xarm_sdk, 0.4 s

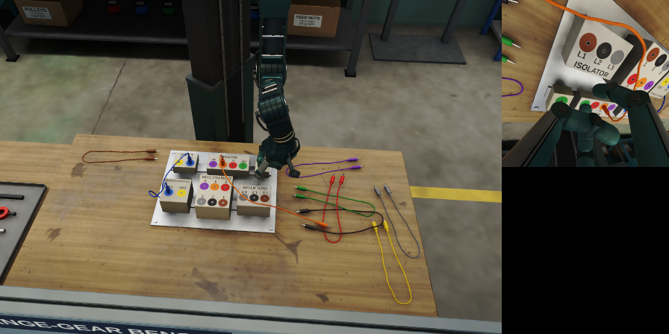R 218 -222 965, -31 -18 -93, -81 -46 35, 30, tips 0 30 106, 17 10 152, -17 10 152. Base. Camera 621 -827 1866, -38 51 -77, 80 60 0
arm.set_servo_cartesian([218.1, -221.9, 964.5, 159.2, -0.2, -60.5])
arm.set_gripper_position(172)
arm.move_thumb(0.0, 29.8, 106.5)
arm.move_index(17.1, 9.9, 152.5)
arm.move_middle(-17.4, 10.0, 152.5)
base.move(0.0, 0.0, 0.0)

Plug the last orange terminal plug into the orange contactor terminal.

arm.set_servo_cartesian([301.0, -216.5, 958.5, 193.5, 0.2, -63.5])
arm.set_gripper_position(170)
arm.move_thumb(0.0, 29.7, 106.5)
arm.move_index(17.0, 10.0, 152.9)
arm.move_middle(-17.2, 10.1, 152.5)
base.move(-0.1, 0.0, 0.0)
